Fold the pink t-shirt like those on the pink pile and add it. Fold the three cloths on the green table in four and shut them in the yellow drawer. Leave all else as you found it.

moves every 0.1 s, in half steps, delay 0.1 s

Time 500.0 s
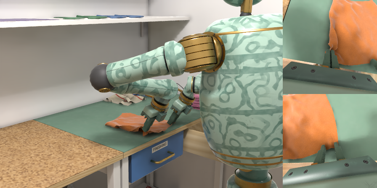C514 R532629621458587527555500584028e610559646 L501624585463587533566500576002e466557525

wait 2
R500502500500500500503
R500502500500500500497
R500504500
R502504500500500500497
R502504500500500500490
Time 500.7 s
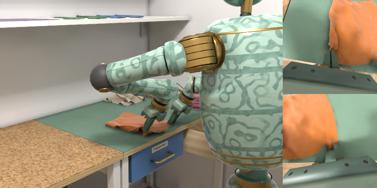C514 R532629621458587527555500584023e610559646 L501624585463587533566500576002e466557525

R502504500500500500497
hold
hold
hold
R500504498500500498495
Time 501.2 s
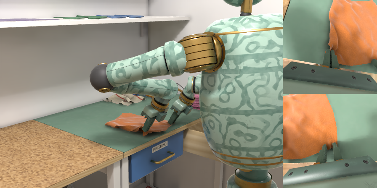C514 R532629621458586527554500584019e611559646 L501624585463587533566500576002e466557525

hold
R502506500
R502504500
R502504500500500500495
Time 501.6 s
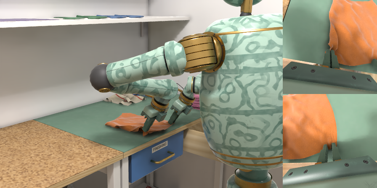C514 R532629621458587527554500584014e610559646 L501624585463587533566500576002e466557525

hold
hold
hold
R502506500500500498495
hold
